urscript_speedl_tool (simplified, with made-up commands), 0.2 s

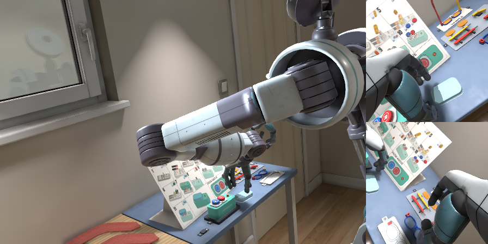R 310 560 1581, 0 100 0, -97 0 23, 21, tips 24 29 133, 25 86 135, 9 54 92. L 155 666 1374, 0 100 0, 64 0 -77, 62, tips 22 -18 153, 34 -100 155, 9 -99 154. Base. Camera 740, -3 24 97, 99 14 0

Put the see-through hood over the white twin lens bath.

right: speedl(in_tool([0.000, 0.000, 0.000, 0.00, 0.00, 0.00]), a=5)
right: rq_move(212)
right: set_thumb([0.000, 0.000, 0.000])
right: set_index([0.000, 0.000, 0.000])
right: set_middle([0.000, 0.000, 0.000])
left: speedl(in_tool([0.036, -0.004, 0.047, 0.00, 0.00, 0.00]), a=5)
left: rq_move(113)
left: set_thumb([0.000, 0.000, 0.000])
left: set_index([0.000, 0.000, 0.000])
left: set_middle([0.000, 0.000, 0.000])
set_base([0.000, 0.000, 0.00])
